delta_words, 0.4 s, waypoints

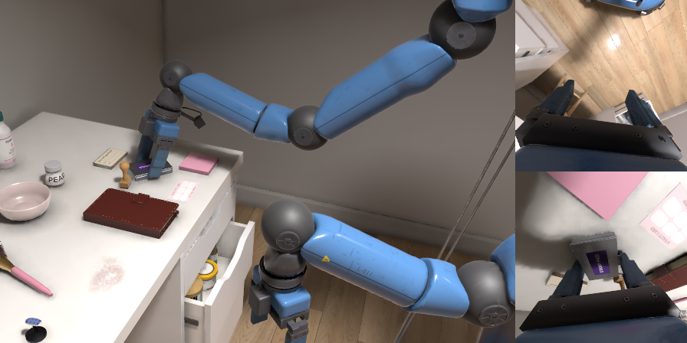R -218 680 1137, -29 94 -18, 52 0 -85, 66. L 70 684 625, 0 100 0, 48 0 -88, 94. Camera 700, 3 51 86, 100 -6 0

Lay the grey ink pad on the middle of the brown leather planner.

R right 1 up 32 away 1 tipaway 0 close 4 L right 0
